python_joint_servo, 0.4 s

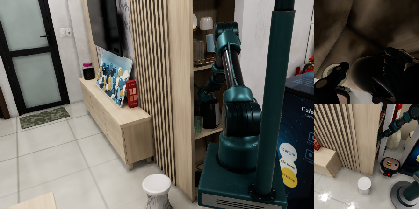R joints 76 51 105 -16 -19 28, 280 -683 763, 42 -58 -70, -35 -81 47, 75, tips 0 -48 144, 35 46 147, 12 46 147, -12 46 147, -35 46 147. Camera 30 907 1435, 30 -87 -39, -95 -30 -7
arm.servo_j([1.331, 0.889, 1.829, -0.287, -0.324, 0.489])
arm.gripper.move(0.075)
arm.move_thumb(0.000, -0.048, 0.144)
arm.move_index(0.035, 0.046, 0.147)
arm.move_middle(0.012, 0.046, 0.147)
arm.move_ring(-0.012, 0.046, 0.147)
arm.move_little(-0.035, 0.046, 0.147)

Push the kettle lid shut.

arm.servo_j([1.463, 0.781, 1.944, -0.472, -0.235, 0.426])
arm.gripper.move(0.109)
arm.move_thumb(0.000, -0.065, 0.144)
arm.move_index(0.035, 0.063, 0.147)
arm.move_middle(0.012, 0.062, 0.147)
arm.move_ring(-0.012, 0.062, 0.147)
arm.move_little(-0.035, 0.063, 0.147)
